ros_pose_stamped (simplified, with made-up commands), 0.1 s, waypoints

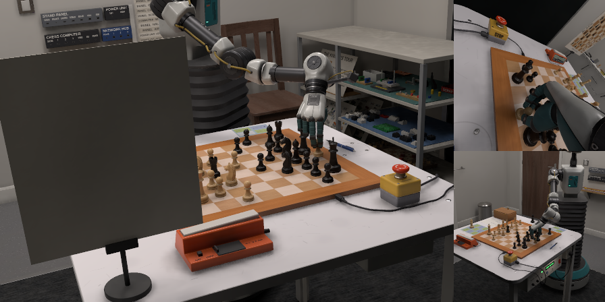R 634 -350 61, 0 0 -100, 21 -98 0, 11, tips 15 33 125, 24 59 125, 7 60 126, -10 40 66, -21 39 59. Base. Camera 1220 -1781 591, -50 80 -33, 86 51 -7
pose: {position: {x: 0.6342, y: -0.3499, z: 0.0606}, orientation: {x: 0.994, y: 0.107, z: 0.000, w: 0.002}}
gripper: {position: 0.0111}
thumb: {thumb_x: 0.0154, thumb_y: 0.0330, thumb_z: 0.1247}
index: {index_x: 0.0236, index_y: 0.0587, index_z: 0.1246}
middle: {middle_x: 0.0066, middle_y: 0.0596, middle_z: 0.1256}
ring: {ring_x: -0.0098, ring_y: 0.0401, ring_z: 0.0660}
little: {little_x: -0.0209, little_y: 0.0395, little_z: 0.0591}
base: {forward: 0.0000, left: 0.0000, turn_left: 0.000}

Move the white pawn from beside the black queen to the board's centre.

pose: {position: {x: 0.6341, y: -0.3499, z: 0.0684}, orientation: {x: 0.994, y: 0.106, z: 0.000, w: 0.002}}
gripper: {position: 0.0000}
thumb: {thumb_x: 0.0163, thumb_y: 0.0445, thumb_z: 0.1209}
index: {index_x: 0.0226, index_y: 0.0551, index_z: 0.1242}
middle: {middle_x: 0.0056, middle_y: 0.0550, middle_z: 0.1229}
ring: {ring_x: -0.0098, ring_y: 0.0401, ring_z: 0.0632}
little: {little_x: -0.0209, little_y: 0.0395, little_z: 0.0562}
base: {forward: 0.0000, left: -0.0006, turn_left: 0.001}
